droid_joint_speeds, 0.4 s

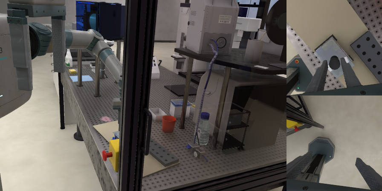R joints 126 50 -81 131 -48 101 -93, 358 -219 1446, 0 0 -100, 0 -100 0, 128. L joints 66 80 -100 117 69 -62 143, 404 482 970, 0 0 -100, 98 19 0, 39. Torso joints 927. Base. Camera 623 -692 1597, -11 93 -34, 99 14 7

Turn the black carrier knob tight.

[0.00, 0.00, 0.00, 0.00, 0.00, 0.00, 0.00, 0.00, 0.08, 0.01, -0.08, 0.00, 0.01, 0.02, -0.67, 1.00, -0.001, 0.000, 0.000, 0.000]
